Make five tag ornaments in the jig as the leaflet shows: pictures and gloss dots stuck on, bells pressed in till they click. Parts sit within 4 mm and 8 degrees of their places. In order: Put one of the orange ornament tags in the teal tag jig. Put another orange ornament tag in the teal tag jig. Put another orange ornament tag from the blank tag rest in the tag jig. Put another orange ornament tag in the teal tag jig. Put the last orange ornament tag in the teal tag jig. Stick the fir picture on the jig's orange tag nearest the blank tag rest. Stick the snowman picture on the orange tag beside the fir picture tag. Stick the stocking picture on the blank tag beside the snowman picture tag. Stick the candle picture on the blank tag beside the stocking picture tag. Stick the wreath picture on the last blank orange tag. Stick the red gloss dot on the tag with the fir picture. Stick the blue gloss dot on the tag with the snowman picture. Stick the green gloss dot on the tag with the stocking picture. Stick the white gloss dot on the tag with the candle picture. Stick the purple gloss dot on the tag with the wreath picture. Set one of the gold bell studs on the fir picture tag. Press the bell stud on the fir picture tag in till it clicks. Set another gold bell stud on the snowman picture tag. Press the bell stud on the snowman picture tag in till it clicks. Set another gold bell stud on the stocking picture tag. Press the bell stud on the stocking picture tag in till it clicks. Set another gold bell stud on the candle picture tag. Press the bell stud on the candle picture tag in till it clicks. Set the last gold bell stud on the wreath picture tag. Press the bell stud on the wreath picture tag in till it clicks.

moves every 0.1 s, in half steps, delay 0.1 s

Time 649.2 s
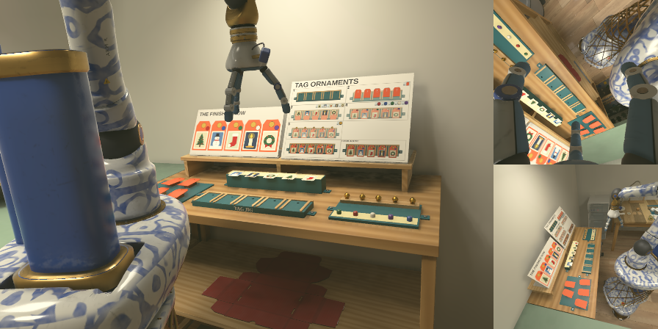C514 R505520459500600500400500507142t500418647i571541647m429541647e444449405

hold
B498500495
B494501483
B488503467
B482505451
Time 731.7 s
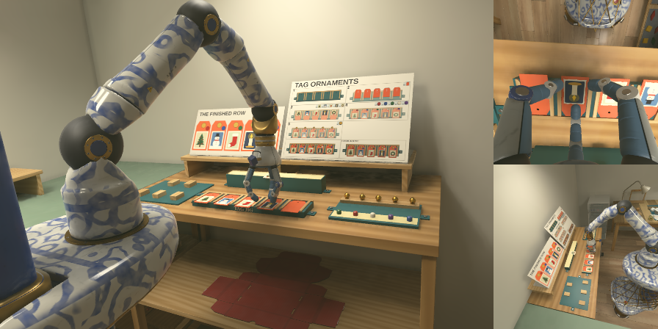C514 R511584502493599487442507581029t500477644i518510643m480512643e480471458

R510470596
R512476604m488507505
R510480596507500496500
R509486588518502490500
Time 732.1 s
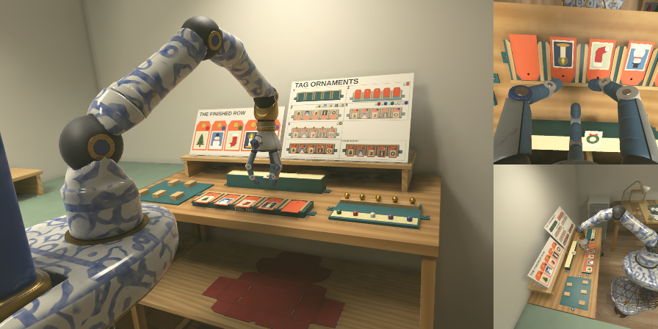C514 R513579523493599488442506581049t500467647i528516646m472516647e480480468

R506490578528504486500
R507492572533504483500
R507492570535504482500
R506494568535504482500
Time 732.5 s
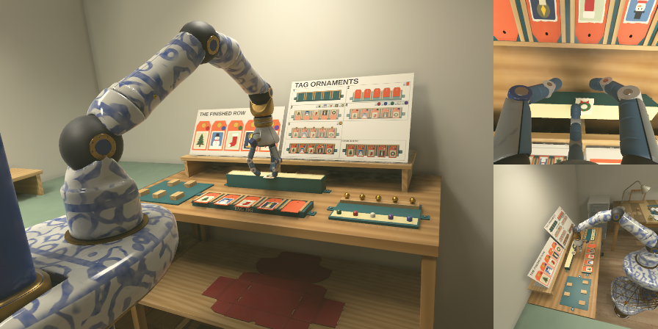C514 R515577540504600509445495583050t500467647i528516646m472516647e478479469

R506494558532502485500
R505496544524502489500
R503498526515502493500
hold
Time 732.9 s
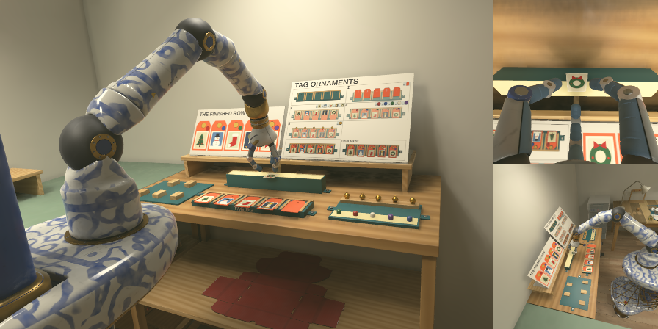C514 R516576550513596525446486583050t500467647i528516646m472516647e476478470

hold
hold
hold
R500516500
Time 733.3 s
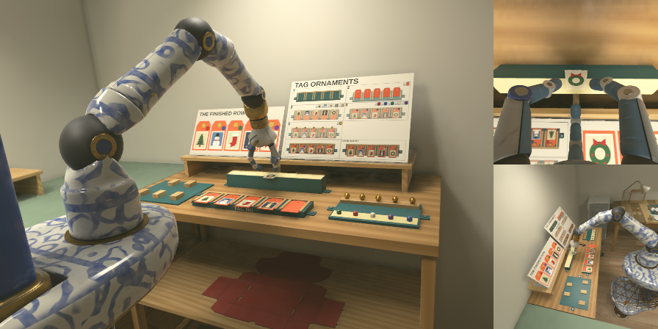C514 R516576550513596526446485583050t500467647i528516646m472516647e476478470

R500530502
R500534502
R500524500
R500514498
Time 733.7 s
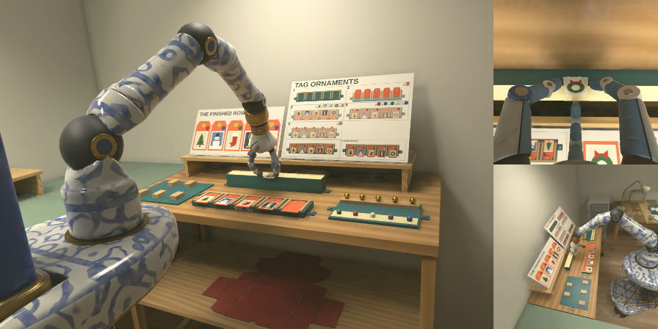C514 R516582550513596526446485583050t500467647i528516646m472516647e477481472

R500504500
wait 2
Rt500503500i498499501m503498500
Rt500509500i494496501m508496500
Rt500512500i490494500m510494500
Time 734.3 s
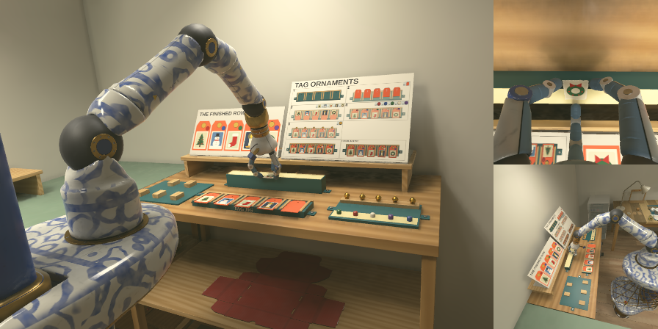C514 R516583551513596526446485583047t500469647i528516647m473515647e477481472

Rt500502499i497498498m503498498
Rt500503498i494496497m505497498
Rt500505499i493495498m506497498
Rt500506499
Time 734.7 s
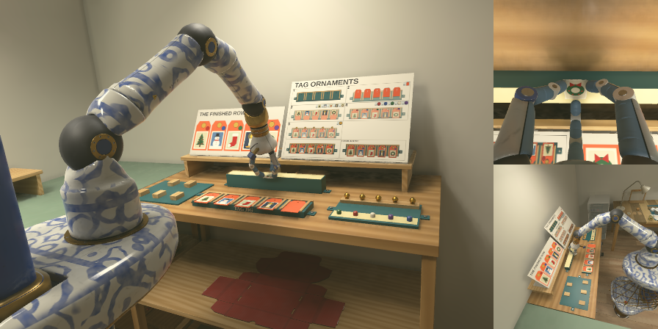C514 R516583551513596526446485583032t500476645i521513645m481511645e477481472

Ri495496499
hold
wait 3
R500500502
R500498500
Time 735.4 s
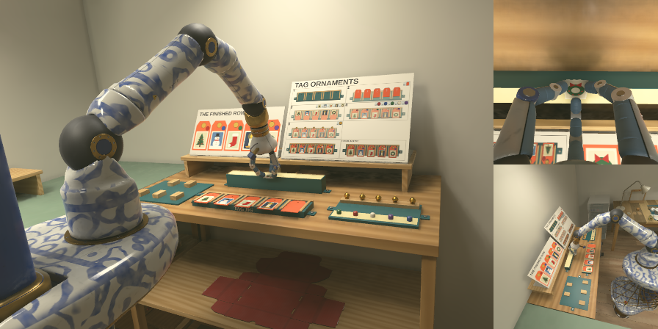C514 R516583550513596526446485583026t500477646i520513646m486509644e477481472

R502488498
R501480487t500503499i497496498m499500500
R501484459i498497499
R505496429
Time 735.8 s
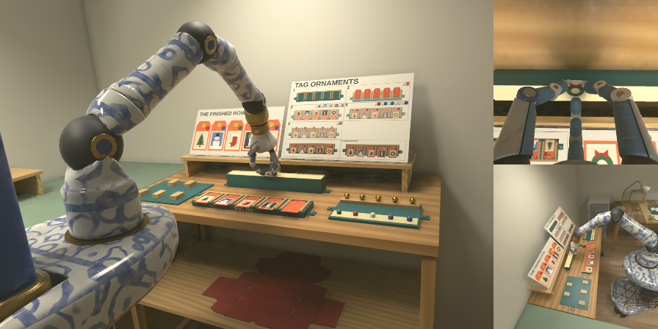C514 R516580548513596526446485583026t500477646i519513646m485509644e477477468

R509504410498500502500t500502499
R514508403497498503500
R520510402493498504500
R524512401491498504500
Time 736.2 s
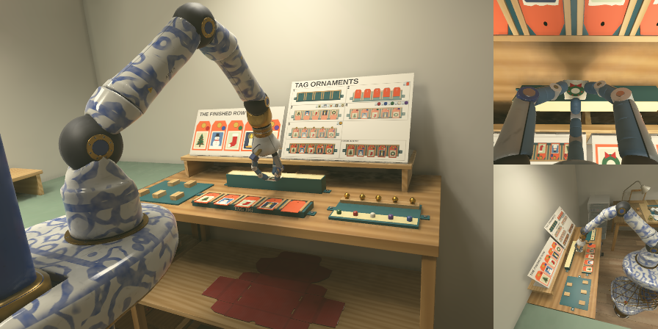C514 R519581529513596525445486582026t500477646i519513646m485509644e479470457

R524512401492498502500
R524512401492498502500
R524512403491498504500
R523512407491498504500
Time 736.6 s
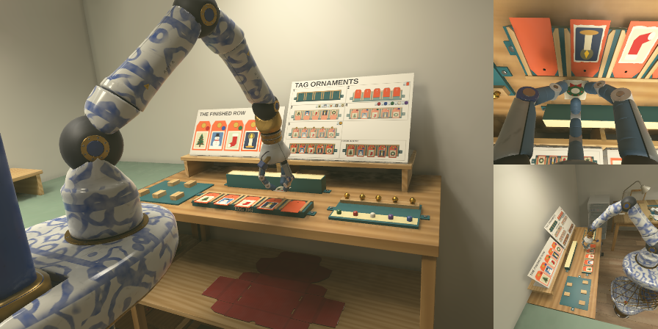C514 R524584508511597520444490582026t500477646i519513646m485509644e482466446

R518510422492498502500
R514506442494500501500
R508502470
R502502489
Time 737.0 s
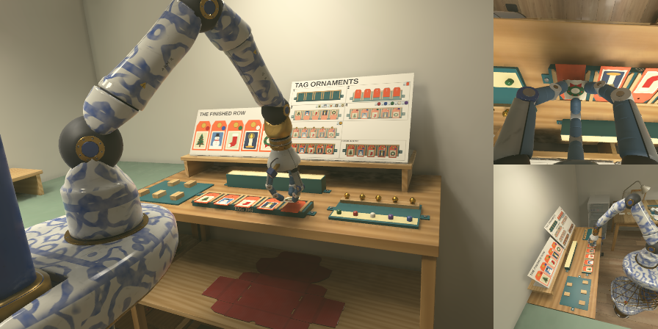C514 R528586493509598515444492582026t500477646i519513646m485509644e484465440

hold
hold
R504514499499494504500
R504528499495490507500
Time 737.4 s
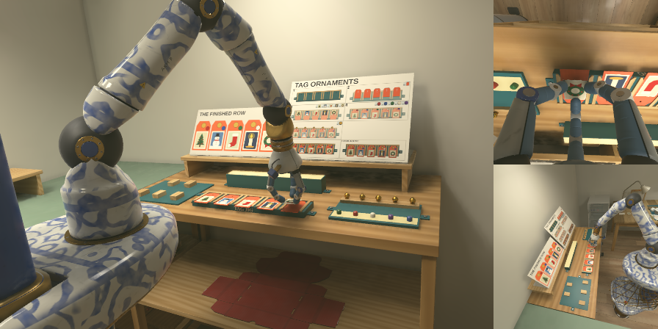C514 R527586492509598515443492582026t500477646i519513646m485509644e485466440

R504522501486492511500
R503510505474496512500
R504504507466500513500
R504506509466500513500
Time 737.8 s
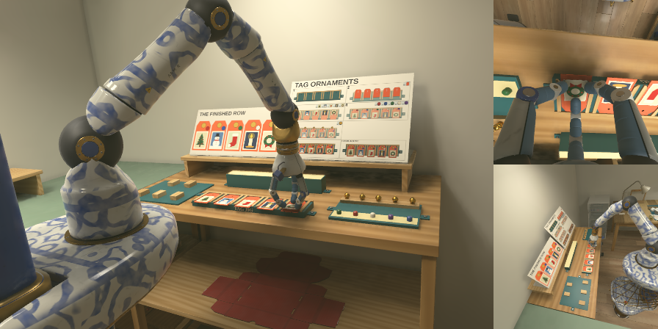C514 R528590492500600502440498580026t500477646i518514646m485509644e489473447

R503510505475500509500
R500512502485500505500
R500508500t500504499i497495498
R500506500m498501502
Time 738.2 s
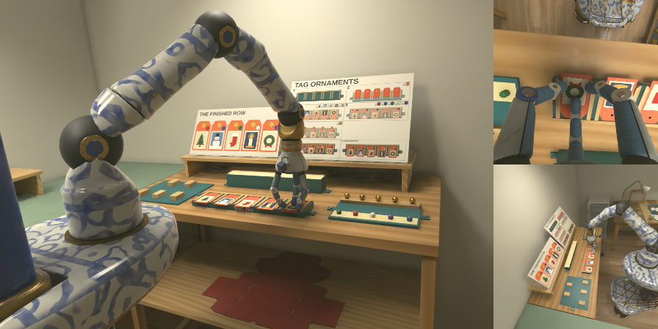C514 R528591493493599487440506579026t500476646i519514646m487507643e490479453

Ri496495498m498501502
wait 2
Rt500502499i500496499m493504503
R500502498t500495500i506500500m487507504
R499502496t500491500i510502501m483510504
R496502493t500490500i511503500m482510504
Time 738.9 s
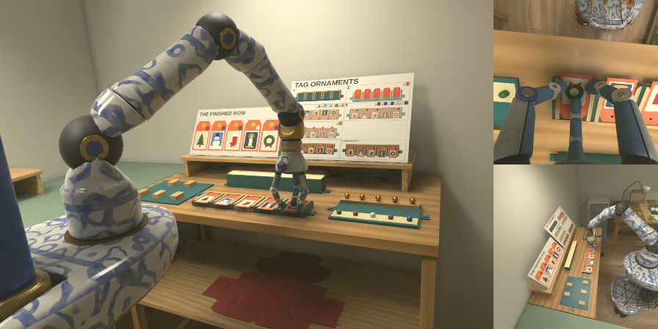C514 R528591493493599486440507579029t500474646i520515646m486508643e490479453

R496502491t500490501i509503501m482510505
R496504493t500496500i504501500m483510504
R496506493t500500501i501500500m484509504
R496506493t500501500m484509504
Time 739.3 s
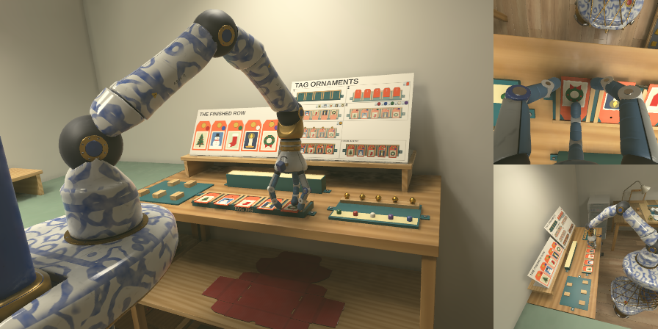C514 R528590491493599487440507579050t500465646i530517647m475514644e489477452

Rt500501500m485509504
R500508498m486508504
Rm486508504
Rm487507505
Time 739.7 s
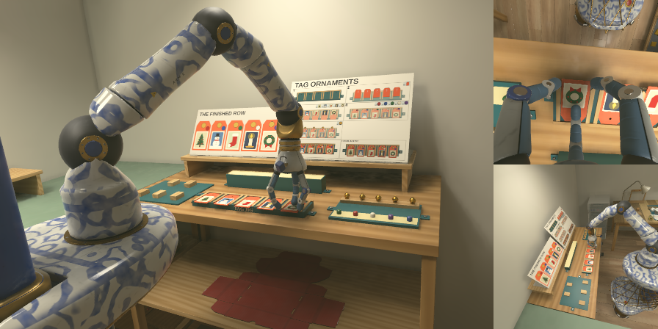C514 R527590490494599487440506580053t500466647i530517646m471517645e489476451

hold
hold
Rm488507504
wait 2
Rm489506504
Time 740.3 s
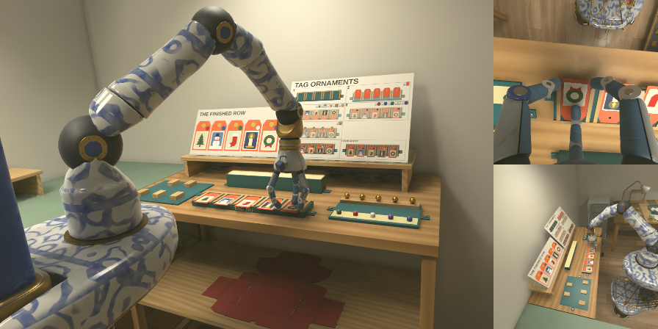C514 R527590491494599488440506580053t500466647i530517646m470517647e489476451

hold
hold
hold
Rm490505503
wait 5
Rm491505503
hold
hold
hold
Rm491504502
hold
Rm492504502
hold
hold
hold
hold
R498492498t500502500i498499500m497502502
R497472495496504501500t500508500i493497500m505497501
R497470484502520498500t500512500i490494500m512493499
